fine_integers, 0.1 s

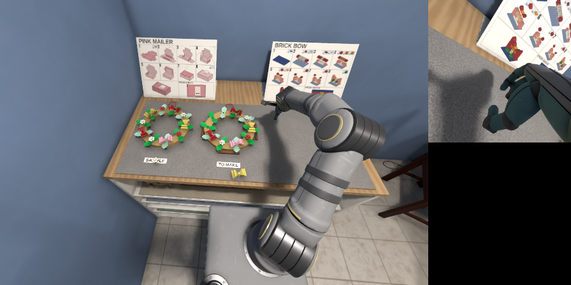R 611 -109 917, 0 0 -100, 90 -44 0, 20, tips 13 17 90, 14 61 91, 6 37 62. Base. Camera 12 163 1503, 58 3 -81, 6 -100 0
61093,-10875,91723,-26667,-16568,-13,1964,1345,1686,9029,1372,6135,9131,564,3684,6210,0,0,0

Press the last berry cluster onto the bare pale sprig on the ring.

59390,-19567,91694,-26883,-16219,-12,1991,1314,1713,9031,1361,6140,9124,565,3686,6222,1,-19,-1
